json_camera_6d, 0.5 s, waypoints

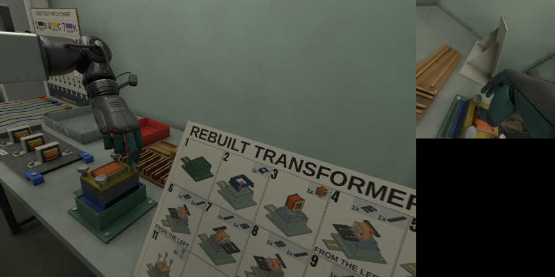R -184 38 483, -8 90 42, 70 35 -62, 30, tips 14 25 121, 24 70 123, 7 70 123, -9 32 79, -18 32 70. Base. Camera 402, 8 -90 -42
{"arm": {"position": [-0.184, 0.038, 0.483], "rotation": [0.708, -0.240, 0.664, 0.701, 0.351, -0.620], "gripper": 0.030, "thumb": [0.014, 0.025, 0.121], "index": [0.024, 0.070, 0.123], "middle": [0.007, 0.070, 0.123], "ring": [-0.009, 0.032, 0.079], "little": [-0.018, 0.032, 0.070]}, "base": [0.000, 0.000, 0.000]}

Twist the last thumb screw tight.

{"arm": {"position": [-0.261, 0.042, 0.453], "rotation": [-0.022, -0.422, 0.906, 0.996, 0.067, 0.055], "gripper": 0.030, "thumb": [0.015, 0.025, 0.121], "index": [0.024, 0.070, 0.123], "middle": [0.007, 0.070, 0.123], "ring": [-0.009, 0.031, 0.077], "little": [-0.018, 0.032, 0.070]}, "base": [0.000, 0.000, 0.000]}
